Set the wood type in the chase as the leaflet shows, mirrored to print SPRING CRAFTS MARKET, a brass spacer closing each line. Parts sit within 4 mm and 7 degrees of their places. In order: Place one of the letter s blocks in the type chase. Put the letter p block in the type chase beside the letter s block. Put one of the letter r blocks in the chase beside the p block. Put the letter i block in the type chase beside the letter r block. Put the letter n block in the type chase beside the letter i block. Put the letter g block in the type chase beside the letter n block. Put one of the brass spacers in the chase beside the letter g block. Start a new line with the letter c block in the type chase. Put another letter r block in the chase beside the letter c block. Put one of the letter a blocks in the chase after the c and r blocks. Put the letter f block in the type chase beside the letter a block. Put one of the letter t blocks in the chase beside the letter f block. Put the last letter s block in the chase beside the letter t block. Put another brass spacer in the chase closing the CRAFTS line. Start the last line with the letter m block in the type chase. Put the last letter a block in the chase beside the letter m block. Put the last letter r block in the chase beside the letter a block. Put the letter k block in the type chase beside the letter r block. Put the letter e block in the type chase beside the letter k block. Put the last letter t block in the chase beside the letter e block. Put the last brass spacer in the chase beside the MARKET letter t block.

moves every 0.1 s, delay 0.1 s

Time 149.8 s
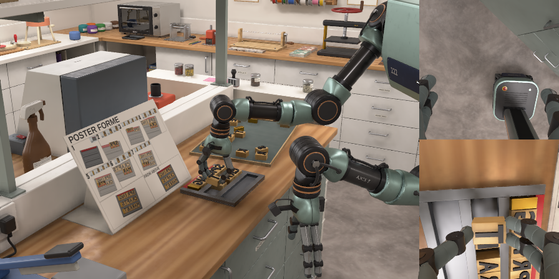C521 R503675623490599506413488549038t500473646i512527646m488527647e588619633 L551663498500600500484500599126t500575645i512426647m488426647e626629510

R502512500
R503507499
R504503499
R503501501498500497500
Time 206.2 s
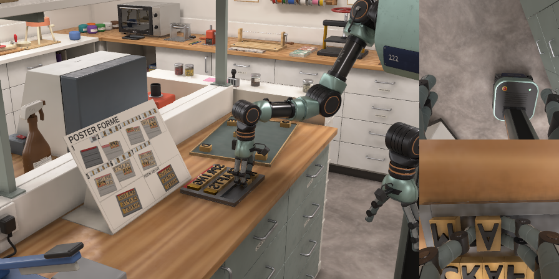C521 R528683635501600500453500412026t500478646i512521647m488520647e597626675 L611663521500600500448500585126t500575645i512426647m488426647e675629561

hold
hold
R501498501t500508497i500494498m500494498
Rt500503499i500498499m500498499
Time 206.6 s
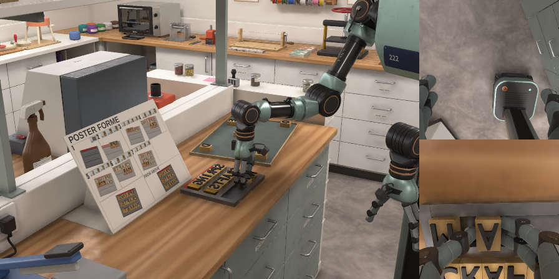C521 R528683635501600499453500412026t500478646i512521647m488520647e597626675 L611663521500600500448500585126t500575645i512426647m488426647e675629561

Rt500499500i500501500m500501500
R500498500t500498500i500502500m500502500
R500495500t500497500i500503500m500503500
R501492500t500497500i500503500m500503500
R501485501
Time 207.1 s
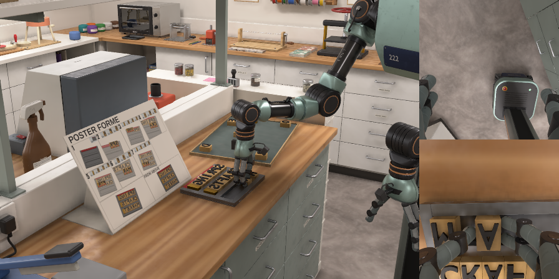C521 R528682635501600500453500412030t500475646i512523647m488522647e597626675 L611663521500600500448500585126t500575645i512426647m488426647e675629561

R502479502t500499500m500503500
R502478506500499500500m500502500
R505483512
R508490522500498500500
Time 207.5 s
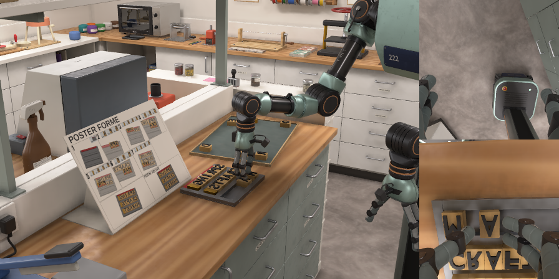C521 R528675636501600499454500411035t500473646i512525647m488525647e597626676 L611663521500600500448500585126t500575645i512426647m488426647e675629561

R512496531500497500500
R515499541500496500500
R517500549500495500500
R519500555500494500500
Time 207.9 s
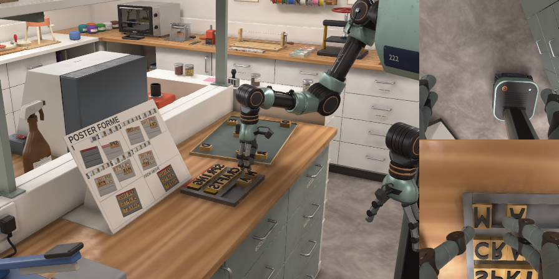C521 R533673648501600500457500410035t500473646i512525647m488525647e600629688 L611663521500600500448500585126t500575645i512426647m488426647e675629561

R520500557500494500500
R519499556500494500500
R518499552500495500500
R516499543500496500500
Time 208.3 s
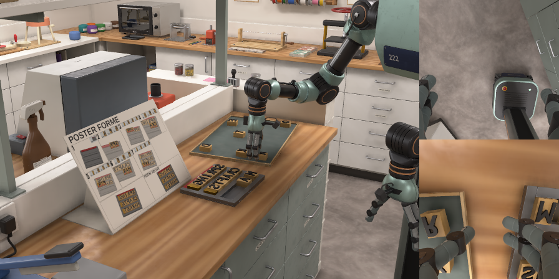C521 R541673672500600500466500406035t500473646i512525647m488525647e605625718 L611663521500600500448500585126t500575645i512426647m488426647e675629561

R513499534500496500500
R509499524500497500500
R506499516
R504499508
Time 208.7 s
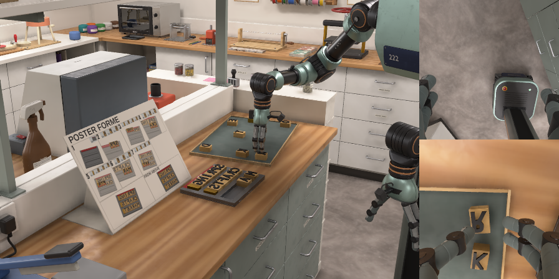C521 R546673686500600500471500404035t500473646i512525647m488525647e607611739 L611663522500600500448500585126t500575645i512426647m488426647e675629561

hold
hold
hold
hold
R501505501500499500500t500499500i500502500m500501500
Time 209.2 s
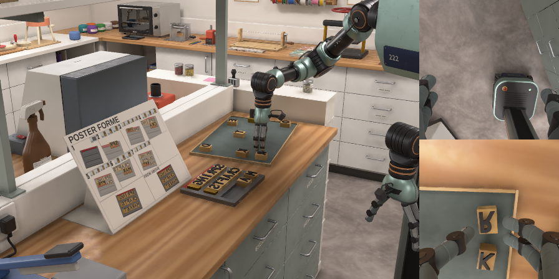C521 R547673689500600500471500404035t500473646i512525647m488525647e606608742 L611663521500600500448500585126t500575645i512426647m488426647e675629561

R502512502501498500500
R503516501
R502516500
R501513500
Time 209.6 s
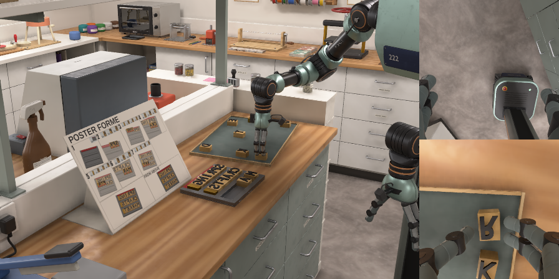C521 R548678689500600500473501404037t500472646i512527647m488526647e608612740 L611663521500600500448500585126t500575645i512426647m488426647e675629561

R501510500
R501505500
hold
hold
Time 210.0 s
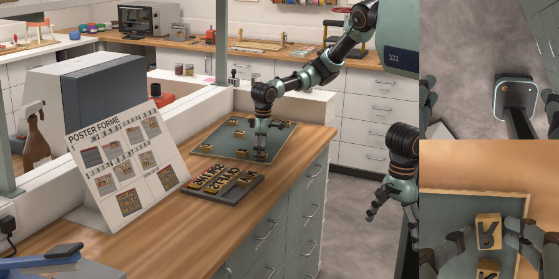C521 R547682689500600500473500404037t500472646i512527647m488526647e610615737 L611663521500600500448500585126t500575645i512426647m488426647e675629561

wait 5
R501499500t500506500i500495500m500494500
R501500500
Ri500495500m500494500
Rt500506500i500495500m500494500
Rt500501500i500495500m500499500
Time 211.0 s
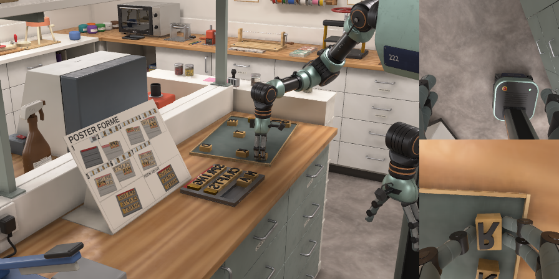C521 R548683689500600500473500404028t500477646i512523647m488522647e611615737 L611663521500600500448500585126t500575645i512426647m488426647e675629561

Rt500504499i500498499m500497499
R501497500t500508497i500495498m500494497
R501494500t500512496i500493498m500491497
R501489500i500493498
R501485500i500492497 L501499500
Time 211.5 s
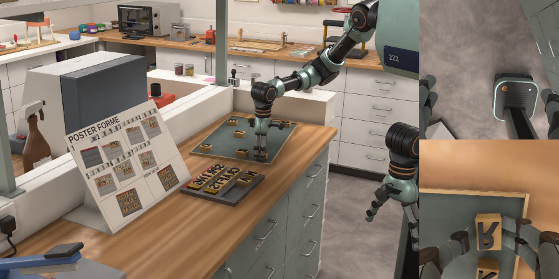C521 R547682689500600501473501404026t500478646i512521647m488521647e610614737 L611663521500600500448500585126t500575645i512426647m488426647e675629561

R501483500
R501483499m500491497
R499484495
R497487489500501500500
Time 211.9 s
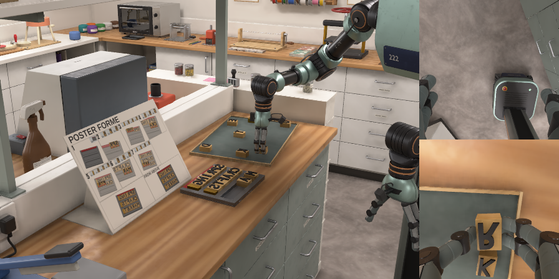C521 R547675689500600501473501404025t500479646i512521646m488521647e608610741 L611663521500600500448500585126t500575645i512426647m488426647e675629561

R493492479500503501500
R489497470500504502500
R485499458501504502500
R482500450501505503500
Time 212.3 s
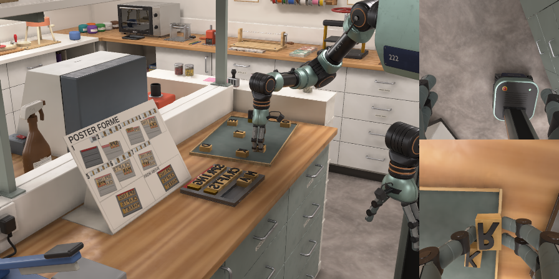C521 R544672681499600500470500405025t500478646i512521646m488521647e606618731 L611663522500600500448500585126t500575645i512426647m488426647e675629561

R481499445501505503500
R480499443501505503500
R480499442501506503500
R480499443502506504500
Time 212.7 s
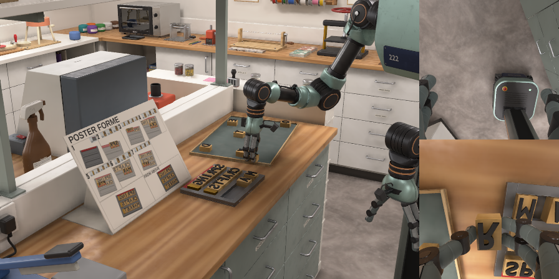C521 R535672659496600502463500407025t500478646i512521646m488521647e604629699 L611663521500600500448500585126t500575645i512426647m488426647e675629561

R480498446502506504500
R481498449501505503500
R484499456501505503500
R488499466
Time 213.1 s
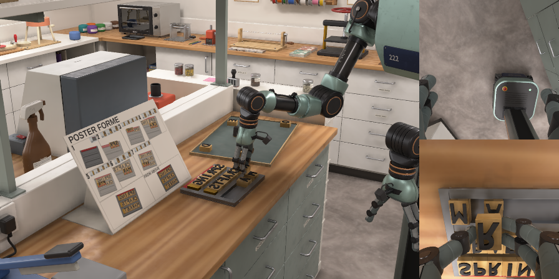C521 R526672635492600505455501411025t500479646i512521646m488521647e599626672 L611663521500600500448500585126t500575645i512426647m488426647e675629561

R491499477500502502500
R494499485
R498499494500501501500
hold
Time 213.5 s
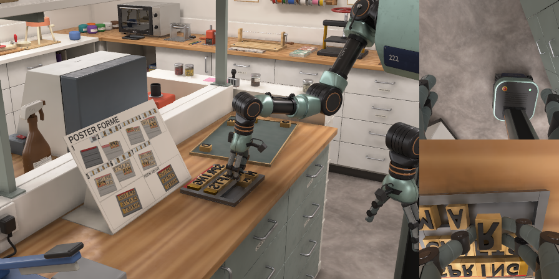C521 R521672624490599507452501412025t500479646i512521646m488521647e595621662 L611663521500600500448500585126t500575645i512426647m488426647e675629561

R501499501
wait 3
R500499501
hold
hold
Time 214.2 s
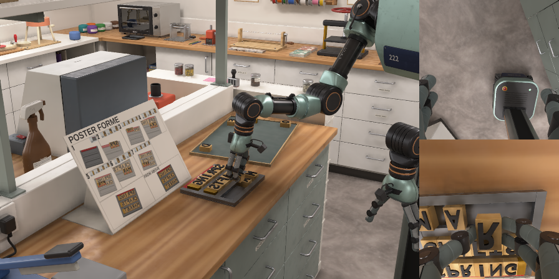C521 R521672623490599507451501413025t500479646i512521646m488521647e595621662 L611663521500600500448500585126t500575645i512426647m488426647e675629561

hold
R501503502500500499500
R502507502500499499500
R502512502500499499500
R501514501
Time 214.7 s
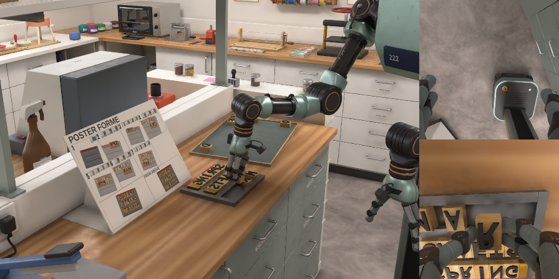C521 R521674624490599507452501412025t500479646i512521646m488521647e594621662 L611663521500600500448500585126t500575645i512426647m488426647e675629561

R500514501
R501512500
R503507500
R504503499
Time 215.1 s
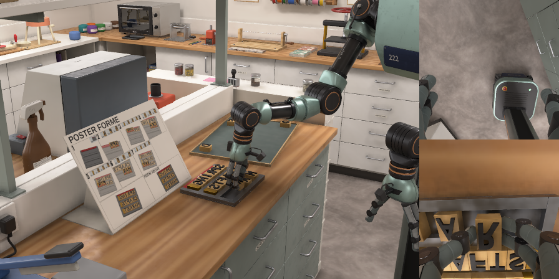C521 R521680624491599507452502412025t500479646i512521646m488521647e594621662 L611663521500600500448500585126t500575645i512426647m488426647e675629561

R502502500498500496500
R499504502495500491500
R500505505495500491500
R503504508497500495500t500511496i500493499m500492498
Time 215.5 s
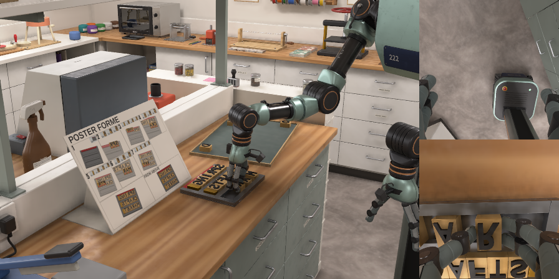C521 R522682623497600504452502412025t500478646i512521646m488521647e592619663 L611663521500600500448500585126t500575645i512426647m488426647e675629561

R506501510
R507499511
R506498510
R504499508
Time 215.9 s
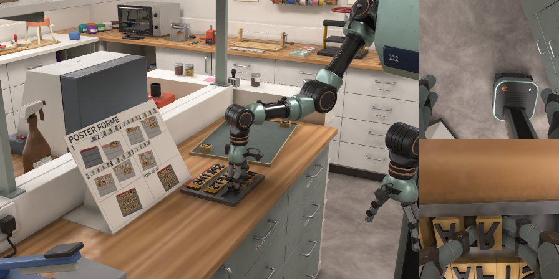C521 R523683627501600501452501412025t500479645i512522647m488521647e592621666 L611663521500600500448500585126t500575645i512426647m488426647e675629561

R502499504
hold
hold
hold
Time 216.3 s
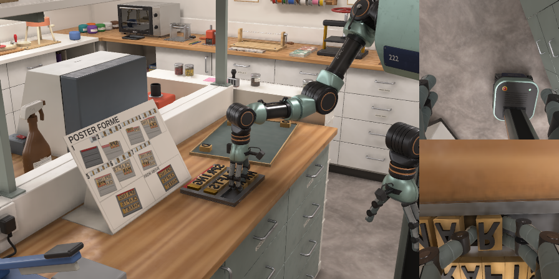C521 R524683629501600501452501412025t500479645i512522647m488521647e593622668 L611663521500600500448500585126t500575645i512426647m488426647e675629561

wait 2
Rt500505499i500496499m500495499
R501498501t500501500i500499500m500499500
Rt500498500i500502500m500502500
R501498501t500497500i500503500m500503500
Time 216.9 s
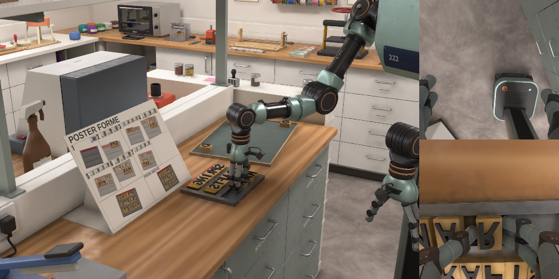C521 R524683629501600501452501412027t500478646i512522647m488521647e593622668 L611663521500600500448500585126t500575645i512426647m488426647e675629561

R501496501t500497500i500504500m500504500
R501492501
R501485501t500498500i500501500
R501479501m500500499
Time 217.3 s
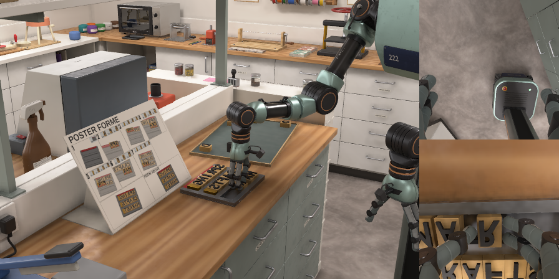C521 R524682629501600501452501412033t500475646i512526647m488525647e593622668 L611663521500600500448500585126t500575645i512426647m488426647e675629561

R501479506
R502482512i500499499
R503489522
R503495532
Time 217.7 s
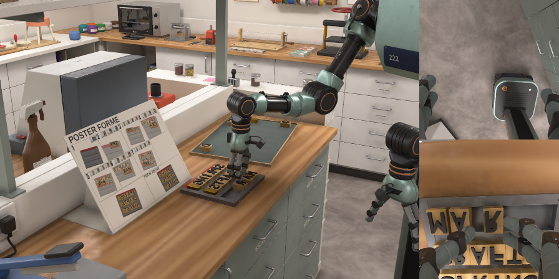C521 R525674631501600501452501412034t500474646i512526647m488525646e593623670 L611663521500600500448500585126t500575645i512426647m488426647e675629561

R504499543
R505500551499500500500
R506500556
R506499559
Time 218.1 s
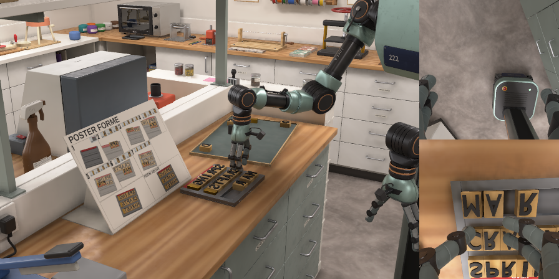C521 R526673647501600500452501412034t500474646i512525646m488525646e595626685 L611663521500600500448500585126t500575645i512426647m488426647e675629561

R506499558
R506499557500499500500
R505499556
R505499555
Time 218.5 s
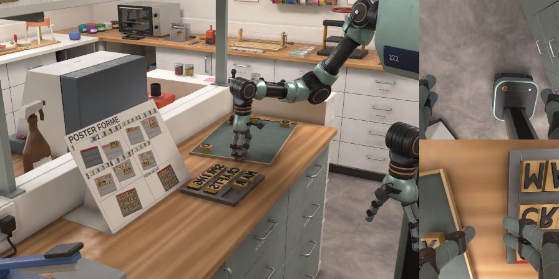C521 R528673672501600500453500412034t500474646i512525646m488525646e597623711 L611663521500600500448500585126t500575645i512426647m488426647e675629561

R505499546
R504499537
R503499524
R503499516500500501500
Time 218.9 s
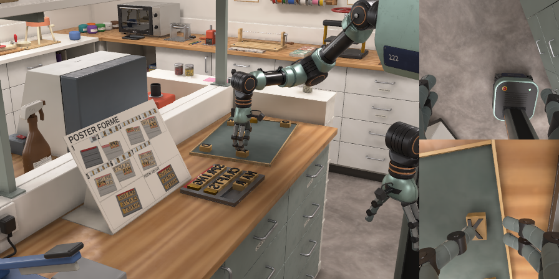C521 R530673692501600500453500412034t500474646i512525646m488525646e598612733 L611663522500600500448500585126t500575645i512426647m488426647e675629561

R502499508
hold
hold
hold
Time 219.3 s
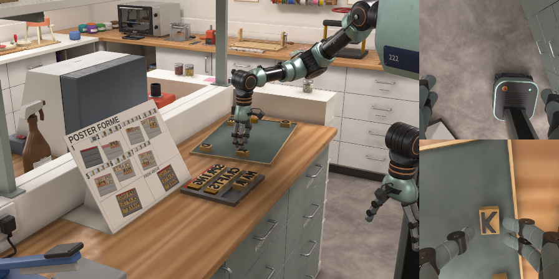C521 R530673696500600500453500412034t500474646i512525646m488525646e599608737 L611663521500600500448500585126t500575645i512426647m488426647e675629561

hold
hold
R502499500
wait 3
R501505499t500498499i500502500m500502500
R501511499
R501514499t500499500m500501500
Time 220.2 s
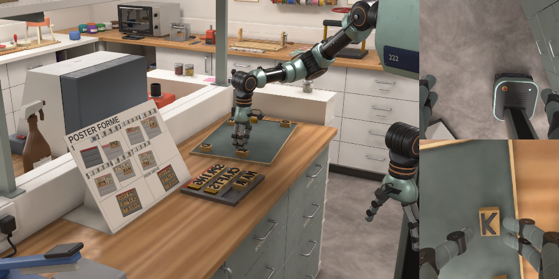C521 R531675696500600500453500412035t500473645i512526646m488526646e599609737 L611663521500600500448500585126t500575645i512426647m488426647e675629561

R501515500500500500500
R501514500
R501510500
R502505499
